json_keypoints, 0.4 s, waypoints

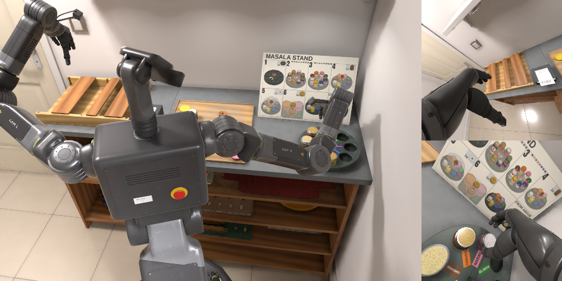R 326 -726 86, 0 -1 -100, 96 -27 0, 59, tips 15 10 125, 24 83 125, 6 84 125, -10 41 62, -21 40 56. L 493 241 466, 0 0 -100, -100 2 0, 96, tips 15 12 123, 21 -106 124, 4 -106 125, -13 -107 122, -28 -104 102. Base. Camera -759 -54 1053, 74 -12 -66, -20 -98 -5
{"right": {"points": [326.1, -725.0, 205.9, 287.7, -715.3, 85.9, 363.5, -736.6, 85.8], "thumb": [14.5, 9.9, 124.6], "index": [23.8, 83.2, 125.3], "middle": [5.6, 84.0, 125.5], "ring": [-9.8, 40.6, 61.9], "little": [-21.4, 39.6, 55.8]}, "left": {"points": [492.4, 241.5, 585.8, 435.0, 242.6, 465.5, 551.0, 240.3, 466.1], "thumb": [15.1, 12.0, 123.1], "index": [21.1, -105.7, 124.2], "middle": [4.0, -106.2, 125.3], "ring": [-12.5, -106.9, 121.5], "little": [-28.1, -104.4, 102.2]}, "base": [0.0, 0.0, 0.000]}

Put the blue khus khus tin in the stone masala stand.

{"right": {"points": [396.3, -584.9, 211.8, 357.0, -577.7, 92.0, 434.7, -592.3, 91.7], "thumb": [14.7, 9.3, 124.5], "middle": [6.6, 84.2, 125.5], "ring": [-9.8, 40.6, 65.0], "little": [-21.3, 39.4, 58.8]}, "left": {"points": [492.7, 242.0, 585.6, 435.3, 243.0, 465.4, 551.2, 240.7, 465.9]}, "base": [-0.2, 0.0, 0.000]}
